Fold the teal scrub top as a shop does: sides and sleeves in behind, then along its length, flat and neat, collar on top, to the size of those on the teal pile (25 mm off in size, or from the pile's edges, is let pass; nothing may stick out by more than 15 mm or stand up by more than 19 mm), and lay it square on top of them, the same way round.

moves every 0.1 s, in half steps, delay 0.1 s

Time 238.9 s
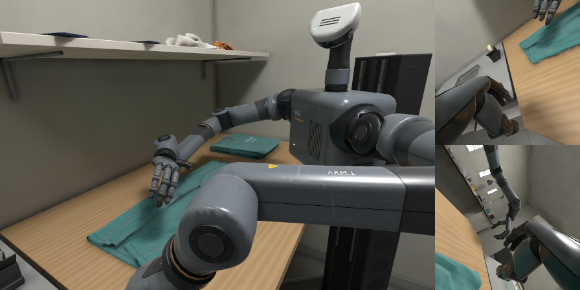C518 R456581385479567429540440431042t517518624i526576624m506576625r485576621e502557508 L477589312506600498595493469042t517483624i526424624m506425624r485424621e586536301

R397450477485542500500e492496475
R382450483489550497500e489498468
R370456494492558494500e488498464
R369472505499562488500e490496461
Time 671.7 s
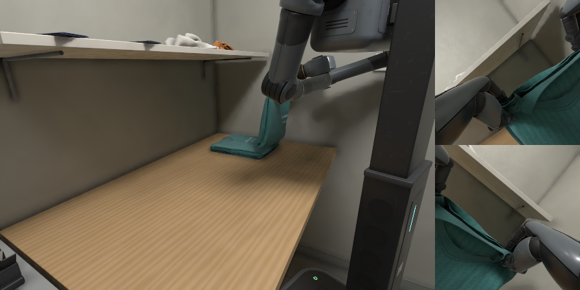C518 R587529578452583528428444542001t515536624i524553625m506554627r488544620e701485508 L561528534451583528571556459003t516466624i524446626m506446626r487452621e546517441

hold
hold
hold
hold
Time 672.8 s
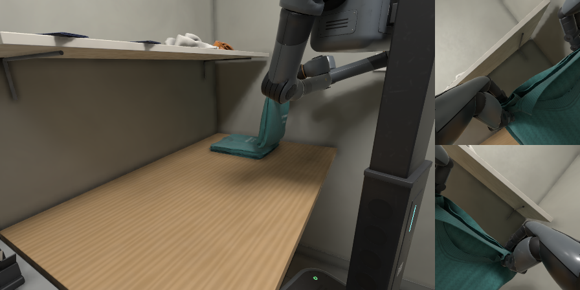C518 R587528578452583528428444542001t515536624i524553625m506554627r488544620e700485509 L561529534451583528571556459003t516466624i524446626m506446626r487452621e546517441

R500500500
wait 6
Re494516491
Re490526486
Re486540477
Re498502501
R500498500e498504499
Re499502498
R500500500502500499500e490524484
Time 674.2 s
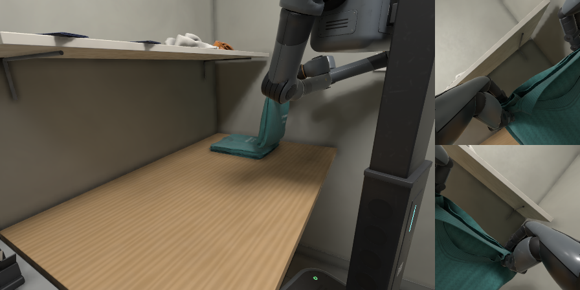C518 R586528578452583528428444542001t515536624i524553625m506554627r488544620e700486508 L561529534451583528571556459003t516466624i524446626m506446626r487452621e546517441

Re496522478
R501502496e498512486
Re500506494
Re499506496
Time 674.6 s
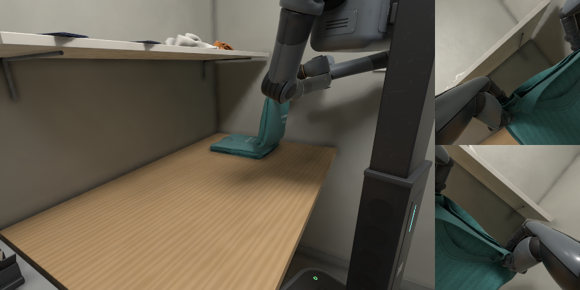C518 R587528578452583528428444541001t515536624i524553625m506554627r488544619e700489505 L561528534451583528572556459003t516466624i524446626m506446626r487452621e546517441

Re499506496
Re498506494
Re498506494
Re498506494
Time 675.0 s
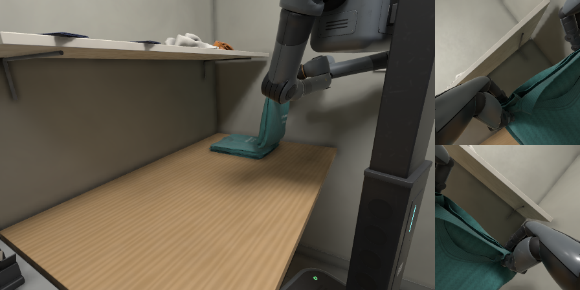C518 R587529578452583528428444541001t515536624i524553625m506554627r488544619e700490504 L561529534451583528571556459003t516466624i524446626m506446626r487452621e546518441

Re498506494
Re498506494
Re498508492
Re496510491
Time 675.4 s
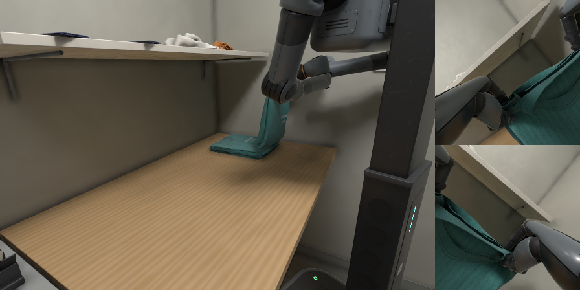C518 R587528578452583529428444541001t515536624i524553625m506554627r488544619e699491503 L561528534451583528571556459003t516466624i524446626m506446626r487452621e546518441

Re496512491
Re486516504
Re486516504
Re487512505
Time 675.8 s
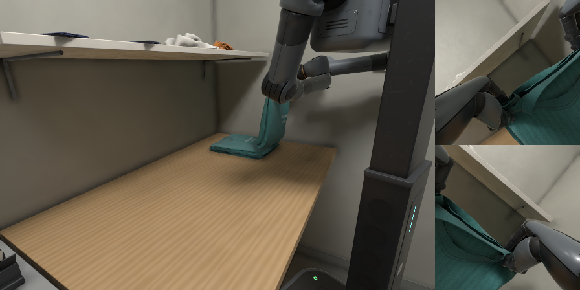C518 R587528578452583529428444541001t515536624i524553625m506554627r488544619e698494501 L561529534451583528571556459003t516466624i524446626m506446626r487452621e546518441

Re487512505
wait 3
R503502497 L503502497
R507506494 L507506494e493498504
R509508494 L509508494e487494507
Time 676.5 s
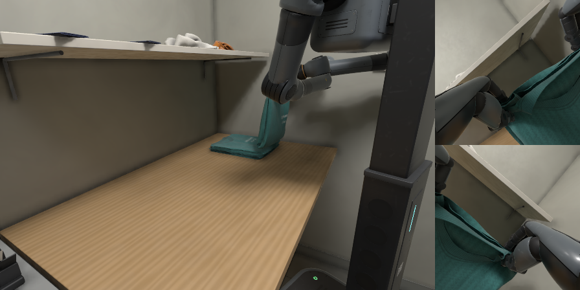C518 R587529578452583529428444541001t515536624i524553625m506554627r488544619e698494501 L562529533451583528572556459003t516466624i524446626m506446626r487452621e546518441

R509508494 L507508494e491494506
R507508496 L507510496e499498502
R507510496 L507510496
R505510497 L505510497
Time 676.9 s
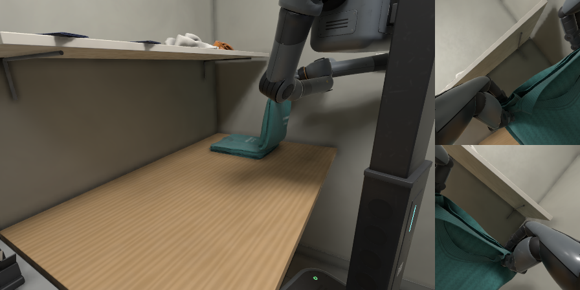C518 R589531577452583529428444541001t515536624i524553625m506554627r488544619e699493500 L563531532451583528571556459003t516466624i524446626m506446626r487452621e544517442

R503510497 L503510497
R499512498 L499512498
R498512499 L498512499
R496512501 L496514501
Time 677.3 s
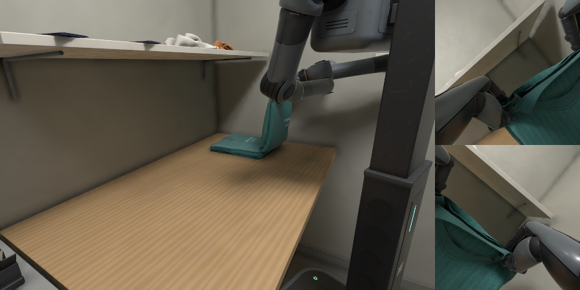C518 R589534576452583528428444541001t515536624i524553625m506554627r488544619e699494499 L564534532451583528571556459003t516466624i524446626m506446626r487452621e545517442

R495514503 L495514503
R493514504 L493514504
R491514504 L491514504e502504491
R488514509501500502500 L487514507
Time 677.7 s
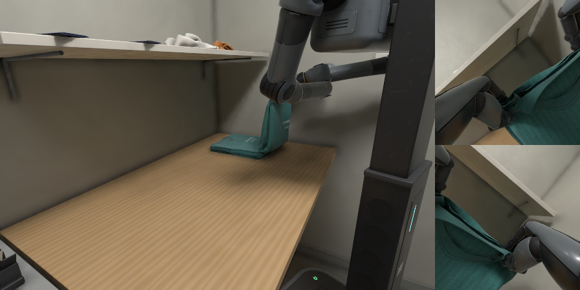C518 R588537577452583528428444541001t515536624i524553625m506554627r488544619e698496499 L562537533451583528571556459003t516466624i524446626m506446626r487452621e545517441

R482512511 L482512511
R475512515501500502500 L474512513502500501500
R471512516502500501500 L471514516503500503500
R472514518503500503500 L469514516
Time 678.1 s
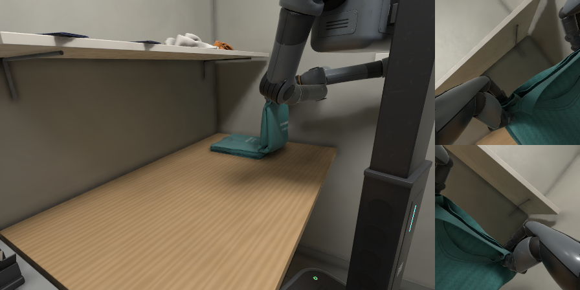C518 R584540580451582529429443541001t515536624i524553625m506554627r488544619e694499501 L558540535450582529571557459003t516466624i524446626m506446626r487452621e544518441

R471516516 L471516516503500503500
R473516515501500504500 L473518515
R475518515501500504500 L475518515
R475520515503500503500 L475520515501500504500
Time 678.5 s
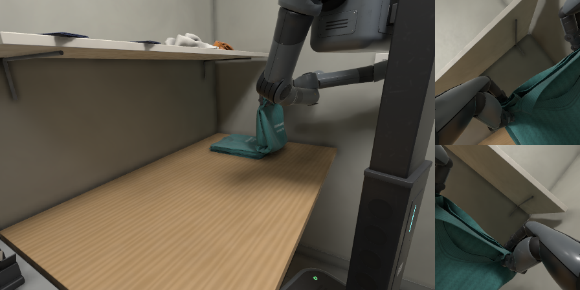C518 R577543584449580530431441541001t515536624i524553625m506554627r488544619e688504504 L552543539449581530570559460003t516466624i524446626m506446626r487452621e542517441

R475522515 L475520515
R475522515502500501500 L473522515503502503500e482492511
R473522515501500504500 L473524515e481490513
R473524515501500504500 L472524513503500503500
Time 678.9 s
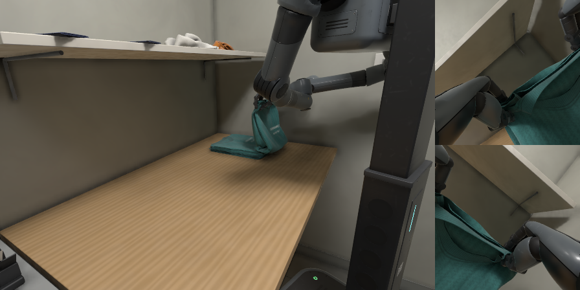C518 R572548587447579531432439540001t515536624i524553625m506554627r488544619e681507507 L546548543447579531568562460003t516466624i524446626m506446626r487452621e540516443

R475522515503500503500 L474522513
R476522512 L475522515501500502500
R477522514502500501500 L477522514501500502500
R477524514501500502500 L476524512503500503500
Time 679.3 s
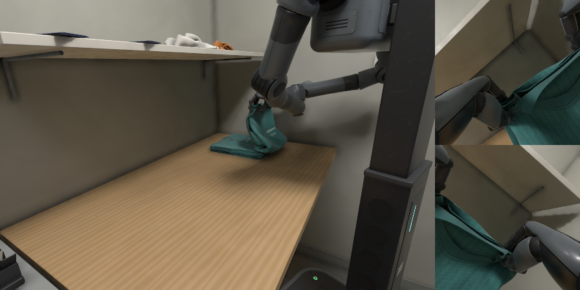C518 R566553590445577532433437539001t515536624i524553625m506554627r488544619e675510509 L541553546445578531567563461003t516466624i524446626m506446626r487452621e538515445

R477524514501500504500 L474524513
R476524512 L476524512501500502500
R476524512502500501500 L478522512501500502500
R479522514502500501500 L480522511502500501500
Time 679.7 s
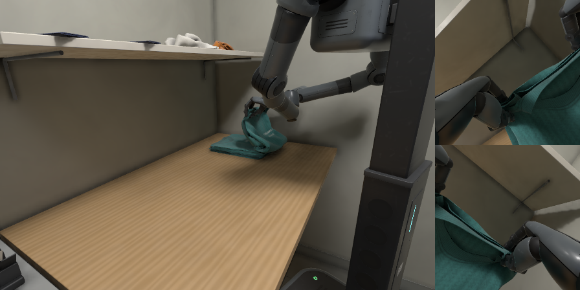C518 R561558594444576533434435538001t515536624i524553625m506554627r488544620e668512513 L535559549444576532566565462003t516466624i524446626m506446626r487452621e539514447

R480520511 L480520511502500501500
R482520511501500502500 L480520511
R482520511 L480520511501500502500e498490517
R482518511501500502500 L484520510e499488519
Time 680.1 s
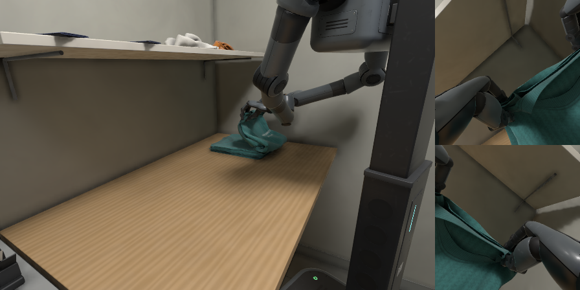C518 R557563596443575533435434537001t515536624i524553625m506554627r488544620e662513516 L531563552443575533565566463004t516466624i524446626m506446626r487452621e540513449

R484516508 L484516508501500502500e500490516
R491510504 L491508504
R498502501
hold
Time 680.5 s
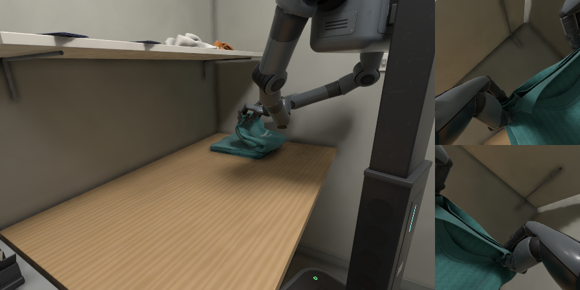C518 R554566598442574533436433537001t515536624i524553625m506554627r488544620e657513518 L528566554442574533564567463004t516466624i524446626m506446626r487452621e540511452

L499500498
hold
hold
hold
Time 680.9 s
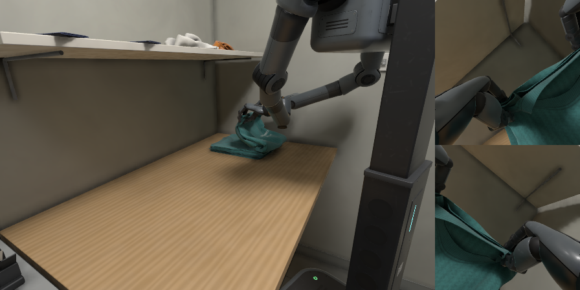C518 R554566598442575533436433537001t515536624i524553625m506554627r488544620e658513518 L528566553442574533564567463004t516466624i524446626m506446626r487452621e540511452

R500502500
hold
hold
hold
hold
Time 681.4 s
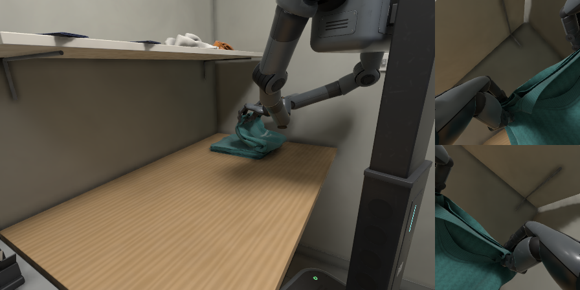C518 R554566598442575533436433537001t515536624i524553625m506554627r488544620e657513518 L528566553442574533564567463004t516466624i524446626m506446626r487452621e540511452

R500498500
hold
Re505512497 Le491512496
Re507520496 Le484520496
R500498500e510524497 L498498501e482524494
Re510524497 Le484524494
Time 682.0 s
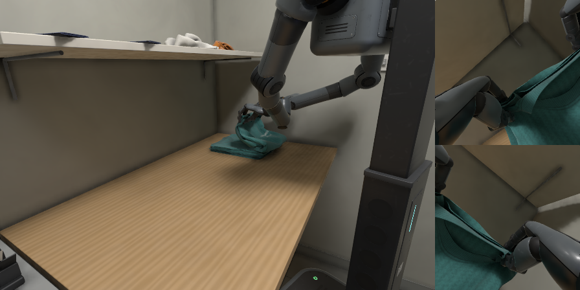C518 R554566598442575533436433538001t515536624i524553625m506554627r488544620e658516517 L528566553442575533564567463004t516466624i524446626m506446626r487452621e539513452

Re512526497 Le484528494
Re512530497 Le482530494
Re514534496 Le482534494
R500498500e514536498 Le482536494
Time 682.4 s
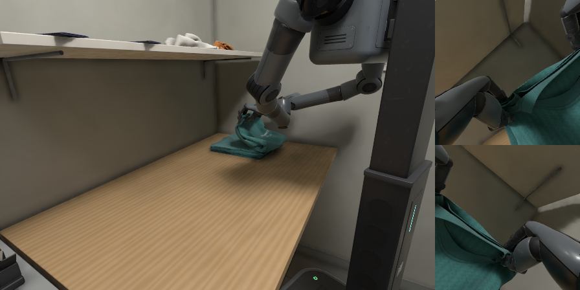C518 R554566598442575533435434538001t515536624i524553625m506554627r488544620e661521517 L528566553442575533565567463004t516466624i524446626m506446626r487452621e535519451

Re512536499 Le483538496
Re514536496 Le483538496
Re512538499 Le485536498
Re511536501 Le485536498
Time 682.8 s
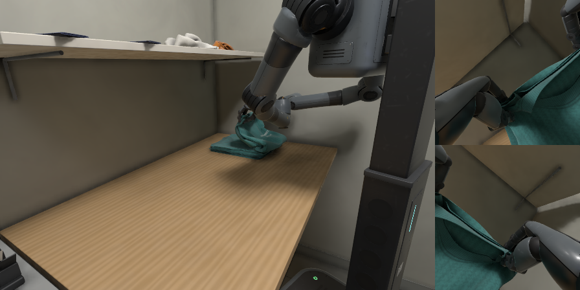C518 R554566598442574533436433538001t515536624i524553625m506554627r488544620e663530516 L528566553442575533564567463004t516466624i524446626m506446626r487452621e531527450

R500498500502500499500e509536502 Le487536499
R500498500e509536502 Le487536499
Re509536504 Le488536501
Re510536506 Le488536501
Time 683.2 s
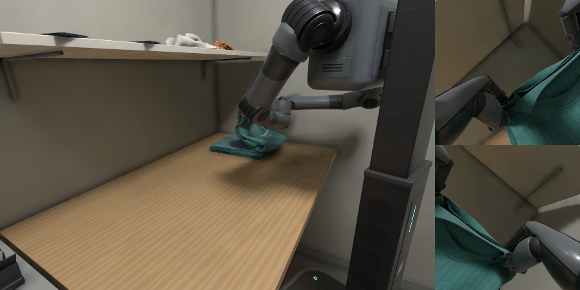C518 R554566598442575534435433537001t515536624i524553625m506554627r488544620e665538517 L528566553442575533564567463004t516466624i524446626m506446626r487452621e529535450

R500500500e508536506 Le490536503
R500500500e508534506 L501500502e490534503
Re506528507 Le492530502
Re505524505 Le494524502
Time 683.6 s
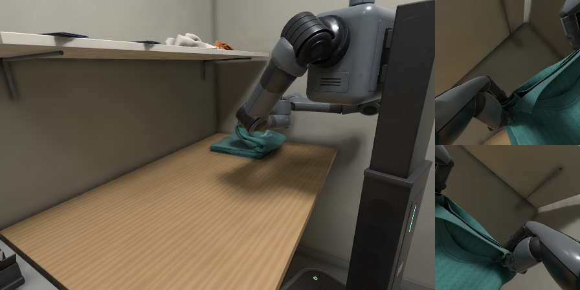C518 R554566598442574534435433537001t515536624i524553625m506554627r488544620e667545518 L528566553442575533564567462004t516466624i524446626m506446626r487452621e526542450

R500500500e503520503 Le494520502
Re503516503 Le496516501
hold
R500500500e502508501 L499502498e498510499
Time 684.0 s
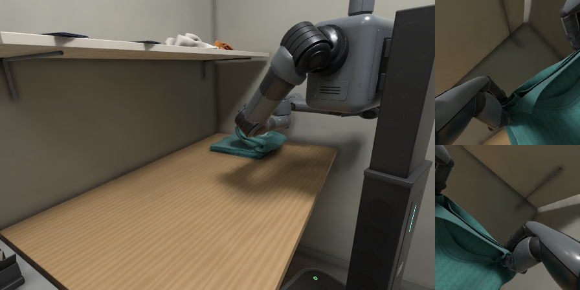C518 R554566598442574534435433537001t515536624i524553625m506554627r488544620e668550519 L528566553442575533564567463004t516466624i524446626m506446626r487452621e525547451

Re502506501
hold
hold
L500500500
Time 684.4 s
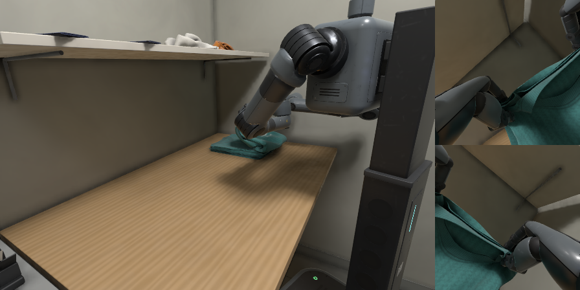C518 R554566598442574534435433537001t515536624i524553625m506554627r488544620e668551519 L528566553442574533564567463004t516466624i524446626m506446626r487452621e525548451

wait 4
R499500498 L499500498 B501500500
R501500496 L501500496 B502500499
R502500491 L504500491 B504500499
R505500488 L505500486 B507500498
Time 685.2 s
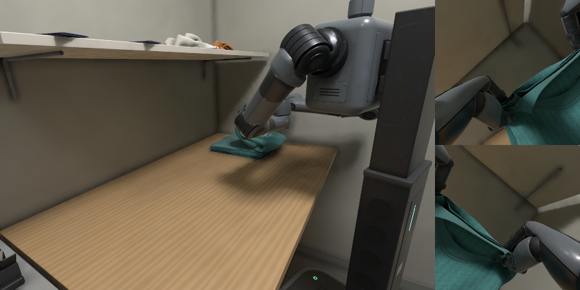C518 R554566598442574534436433537001t515536624i524553625m506554627r488544620e668551519 L528566553442574533564567463004t516466624i524446626m506446626r487452621e525548451

R506500484 L506500484 B509500497
R506500482500498500500 L508502481500498500500 B510500497
R505500478 L508502475 B512500497
R504500474500498500500 L509500471500498500500 B514500496
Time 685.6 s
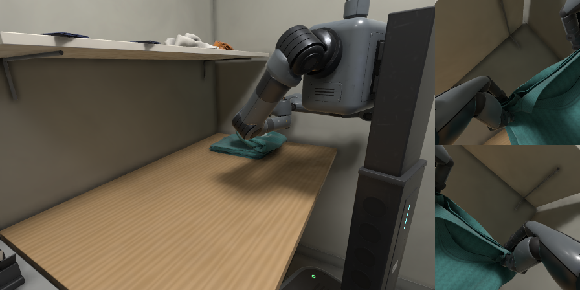C518 R555566598443574534436433538001t515536624i524553625m506554627r488544620e669552518 L529566554442574534564567462004t516466624i524446626m506446626r487452621e523550453

R503500472500498500500 L509500471500498500500 B515500496
R505500472500496500500 L509500471500496500500 B515500496
R505500472 L508500469 B515500496
R507500471 L510500468 B515500495
